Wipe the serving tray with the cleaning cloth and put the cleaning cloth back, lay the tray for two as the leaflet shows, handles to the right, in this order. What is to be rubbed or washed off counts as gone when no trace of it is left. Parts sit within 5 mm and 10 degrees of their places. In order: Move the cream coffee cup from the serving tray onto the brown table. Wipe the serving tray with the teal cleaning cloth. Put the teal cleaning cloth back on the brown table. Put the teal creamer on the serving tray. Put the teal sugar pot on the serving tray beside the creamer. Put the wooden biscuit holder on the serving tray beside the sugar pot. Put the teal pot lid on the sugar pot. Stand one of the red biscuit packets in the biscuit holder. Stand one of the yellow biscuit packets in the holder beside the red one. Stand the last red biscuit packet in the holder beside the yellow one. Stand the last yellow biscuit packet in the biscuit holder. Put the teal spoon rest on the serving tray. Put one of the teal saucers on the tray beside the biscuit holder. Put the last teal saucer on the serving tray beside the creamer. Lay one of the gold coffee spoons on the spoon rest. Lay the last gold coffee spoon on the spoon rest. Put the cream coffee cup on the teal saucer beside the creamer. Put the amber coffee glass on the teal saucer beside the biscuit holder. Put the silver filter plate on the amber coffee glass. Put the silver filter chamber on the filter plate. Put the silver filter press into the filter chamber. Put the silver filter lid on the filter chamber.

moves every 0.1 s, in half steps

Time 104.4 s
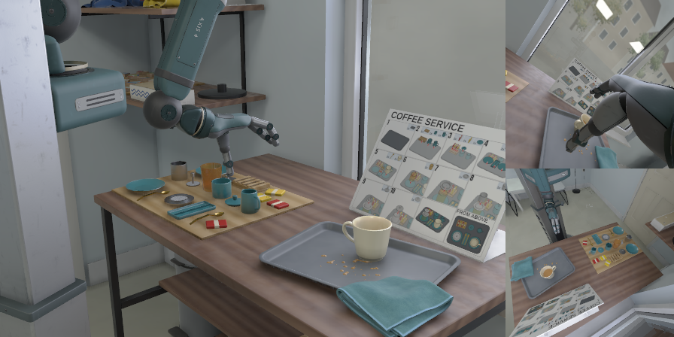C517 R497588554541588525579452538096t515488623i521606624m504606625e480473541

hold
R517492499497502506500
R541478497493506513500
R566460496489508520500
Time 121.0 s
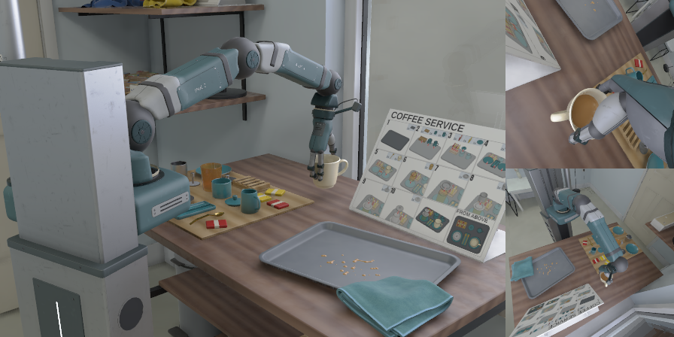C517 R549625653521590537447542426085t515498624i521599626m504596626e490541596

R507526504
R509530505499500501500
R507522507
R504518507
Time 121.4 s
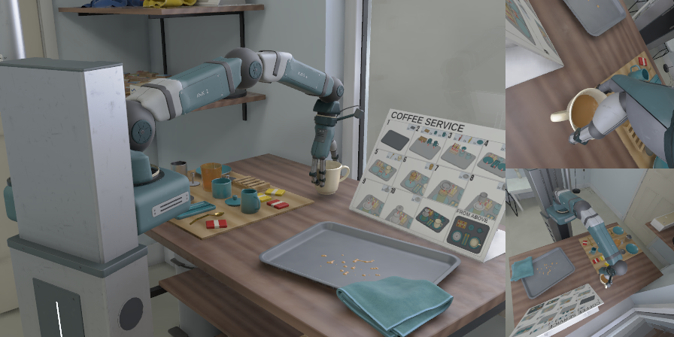C517 R551630655521591536447542426085t515498624i521599626m504596626e492548598

R503516506t503540498i499490502
R503510503
hold
R500496500
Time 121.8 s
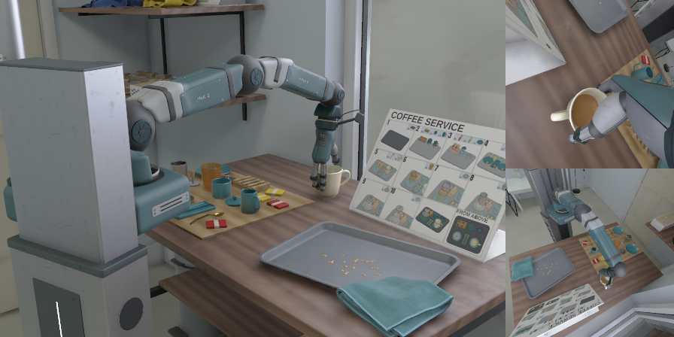C517 R552633655521591536447542426085t515498625i521600626m504597626e492551598

hold
R500498500t501530500i499492502m500491500
Rt500510501i500497501m500497500
Rt500499500i500501500m500501500
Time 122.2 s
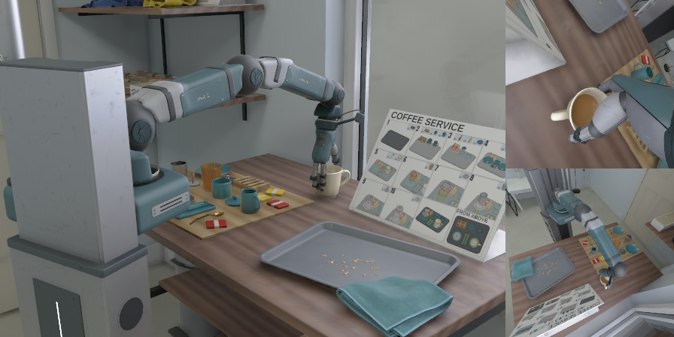C517 R552633655521591536447542426086t515499625i521600626m504598625e492551598

R500498500t500496500i500501499m500503500
Rt500495500m500505500
Rt500491499i500504499m500508500
Ri500507498m500506500
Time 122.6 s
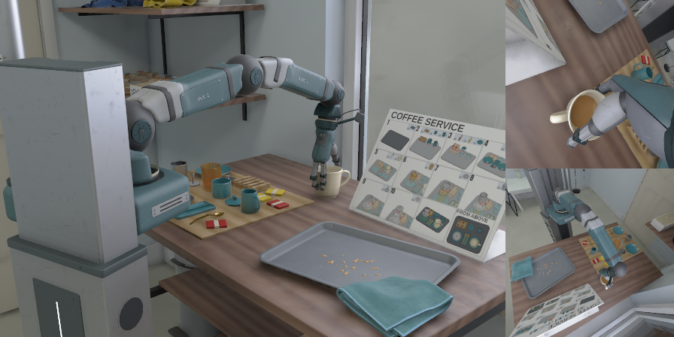C517 R552633655521591536447542426092t515493624i521599626m504602626e492551598

Ri500508498
hold
Ri500501500
hold
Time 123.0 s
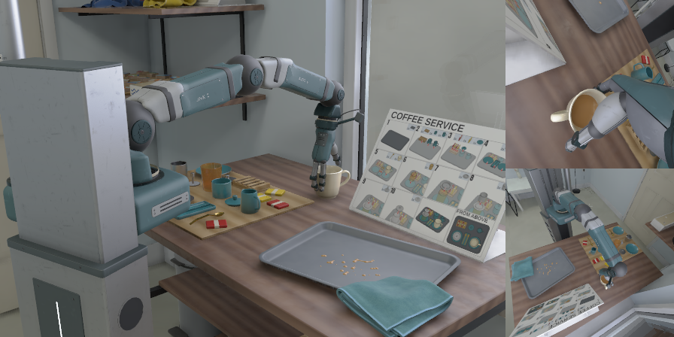C517 R552633655521591536447542426096t516488623i521605624m504607626e492551598

hold
hold
hold
R499498499
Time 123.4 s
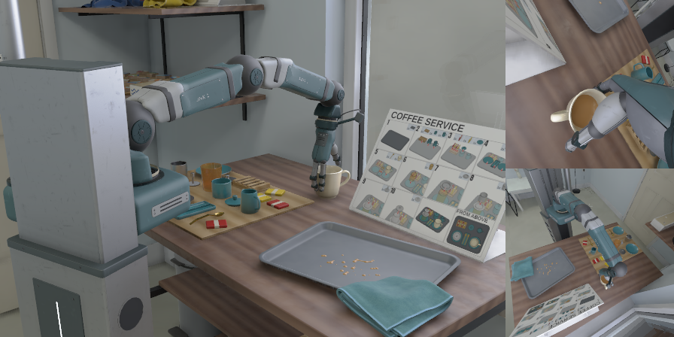C517 R552633655521591536447542426096t516488623i521606624m504607626e492551598

R497488494
R495476490
R492462479
R492452462503498500500t500511502i500492502m500494500
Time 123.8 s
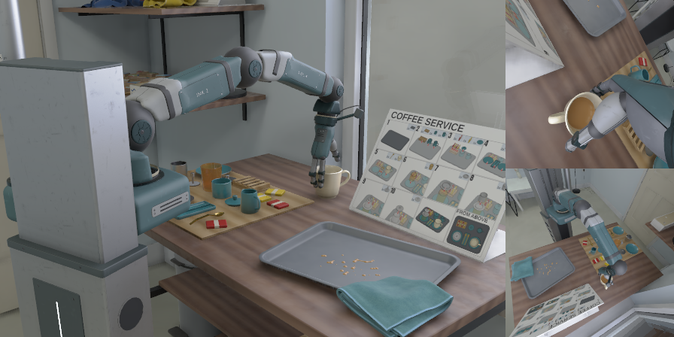C517 R551630654521591537447542426096t515488623i521606624m504607626e491544597

R498464429510490495500i500485501m500488500
R505482398515480492500
R507498381518476489500t500506500i500496499m500490499
R509506379517476488500i500499500m500496500
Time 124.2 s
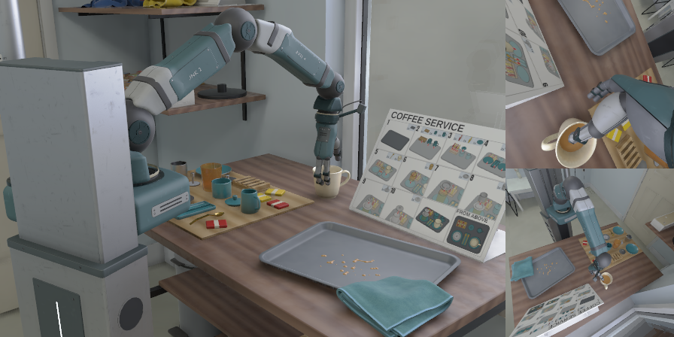C517 R551623635521585548459552425079t516499625i521591625m504594625e489521584

R509508379514476485500t499504500i500499500m500496500
R510508381512476484500i500496500m500499500
R509508382511478483500t500508501i500493500m500497500
R510510384508478480500t500503500i500499500m500499500
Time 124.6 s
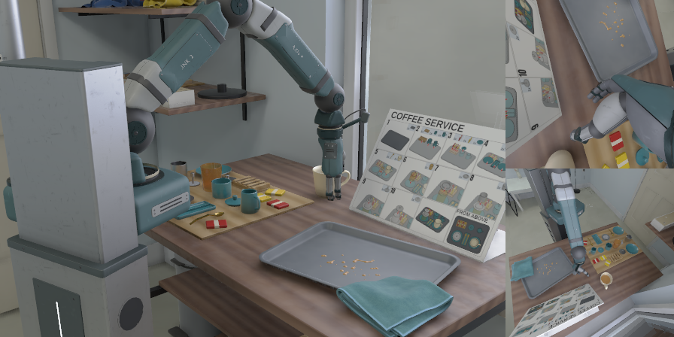C517 R553625611522577559479563425071t515503625i521588625m504591625e486508569

R511510382505480480500t500500499i500502500
R513508381502480480500t500497499
R513508381499482477500
R511508382498482476500t500499500
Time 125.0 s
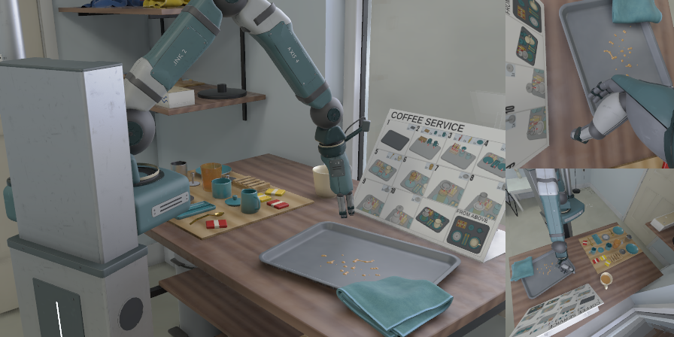C517 R556627587524572565500567425071t515504624i521590625m504590625e485503557

R511508379495484476500
R511506379492484476500
R513506381489484476500
R513508381486486476500
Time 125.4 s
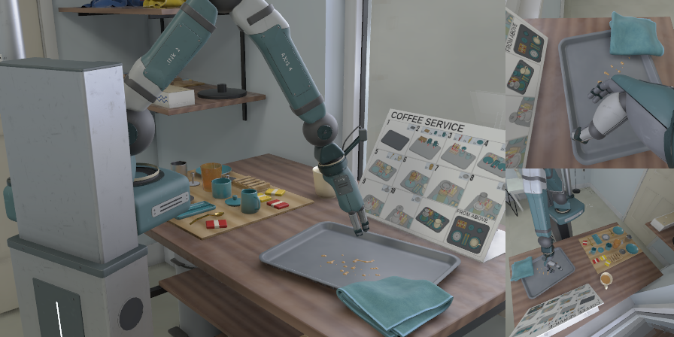C517 R557628566528571564518562424072t515503624i521590625m504590625e485501546

R511508379482486478500
R511508377479486478500
R513506378477486478500
R511508379475488480500
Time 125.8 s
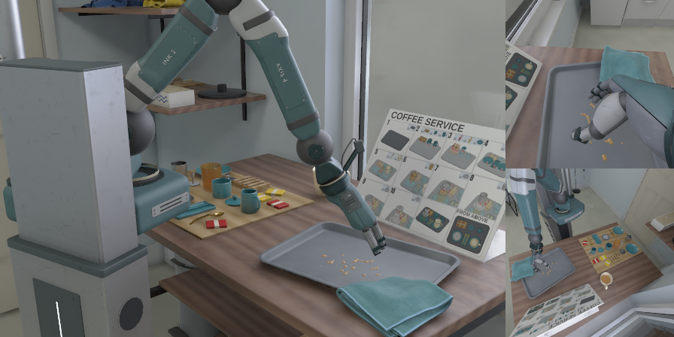C517 R560629539534575557538545419072t515503624i521590625m504590625e487501535

R513506381473488483500
R511506382470488483500
R510506381467488483500
R510506384467488486500
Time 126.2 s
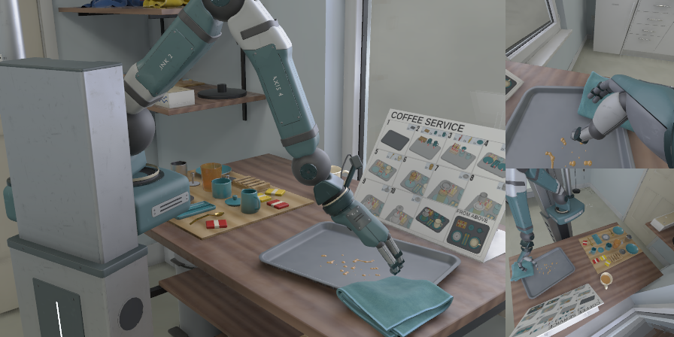C517 R562631518538580546548525416072t515503624i521590625m504590625e488504524

R510506392469490490500
R510506411471492492500
R505504442480494495500
R502502469489498498500
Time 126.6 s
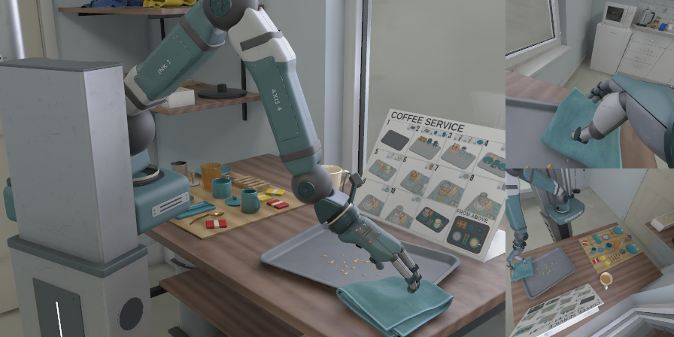C517 R565632497541586530556502417072t515503624i521590625m504590625e490508517

R500500486496500499500
R500500494499500499500
R500500497
hold
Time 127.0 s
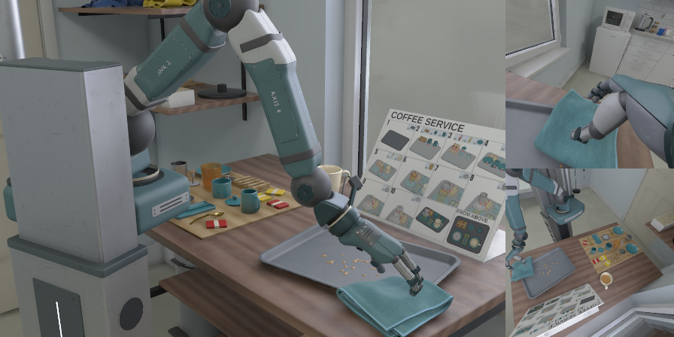C517 R565632495542586528556500417072t515503624i521590625m504590625e490508516

hold
hold
R501522501
R501542501
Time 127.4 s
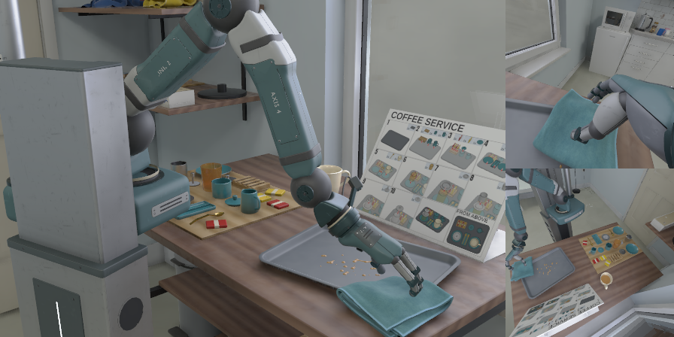C517 R565634495542586528556500417072t515503624i521590625m504590625e491509515

R501546501
R500536500
R499528501
R499524501
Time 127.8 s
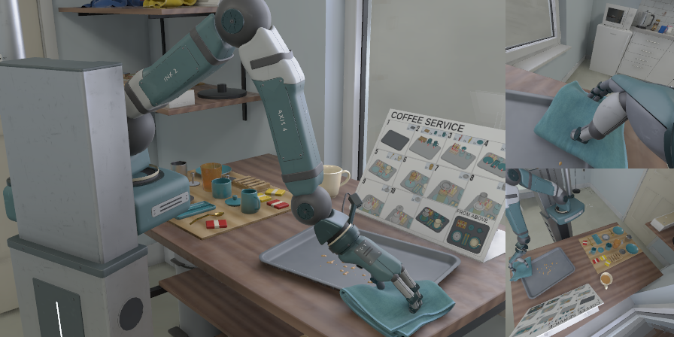C517 R565641495542586528556500417073t515503624i521590625m504591625e496515514

hold
hold
hold
R500506503
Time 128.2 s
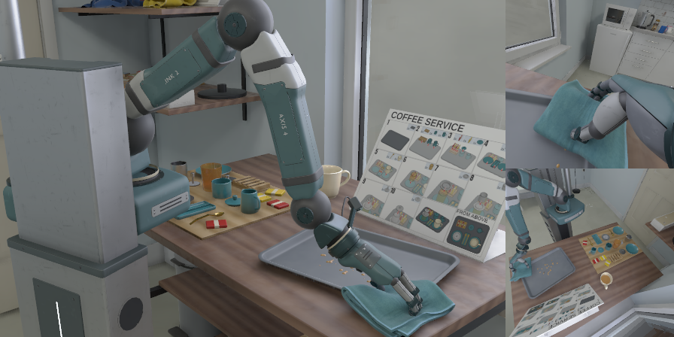C517 R565643495542586528556499417072t515503624i521590625m504590625e496516513

hold
R500502503
R500500503t500506500i500495500m500495500
R500500503
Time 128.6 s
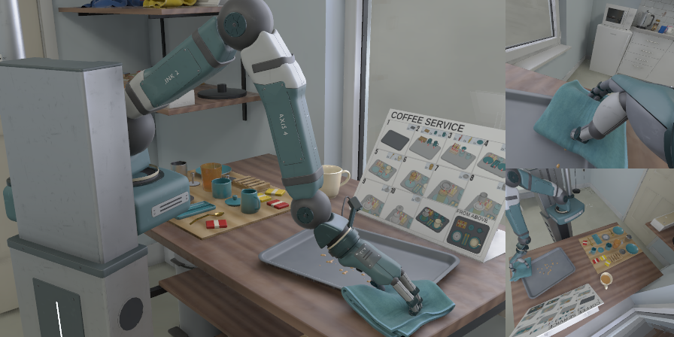C517 R565643495542586528556499417071t515504624i521590625m504590625e496516513

Rt500506500i500495500
Rt499505500i500495500m500495500
Rt499505500i500495500m500495500
Rt499505500i500495500
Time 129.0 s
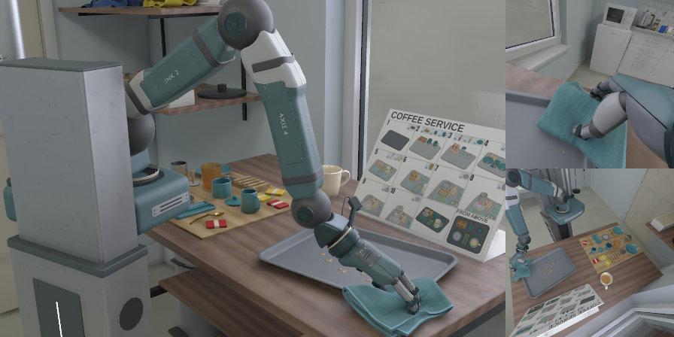C517 R565643495542586528556500417060t515511624i521585625m505585625e496516513

Rt500504500i500495500m499495500
Rt500504500i500495500m499495500
Rt500504500i500495500
Rt500504500i500495500m500495500
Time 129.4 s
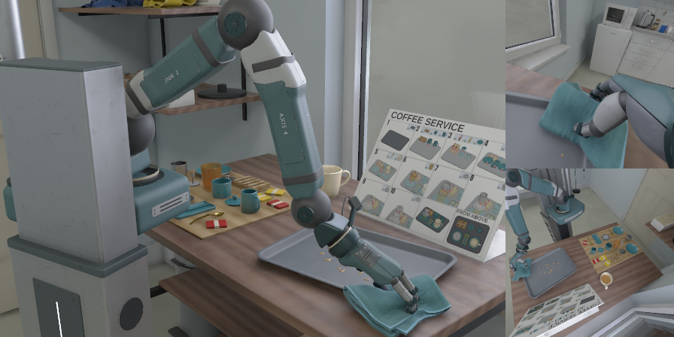C517 R565642495542586528556500417051t516515624i521581625m504581625e496516513

Ri500495500
Rt499504500i500495500m500495500
Rt499499500i500495500m500496500
Ri500495500m500496500
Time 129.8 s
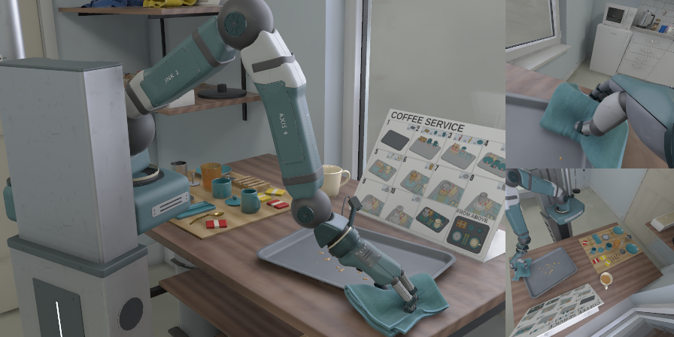C517 R565642495542586528556500417045t515517624i521576626m504577625e496516513

Rt500498500i500495500m500496500
Ri500494500m500496500
Ri500494500m500496500
Ri500494500m500496500
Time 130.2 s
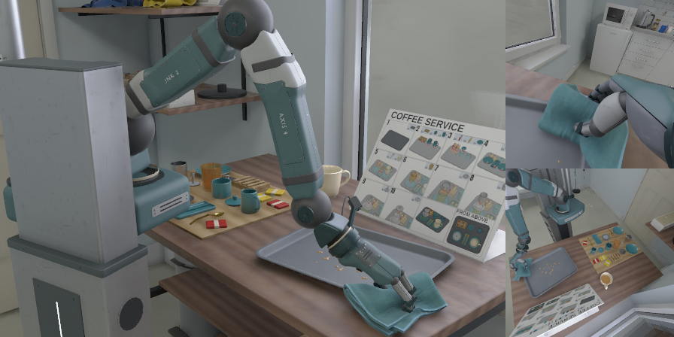C517 R565642495542586528556500417043t515515624i521572626m505574625e496516513

Ri500493499m500496500
Ri500493499m500496500
Ri500493499m500501500
hold
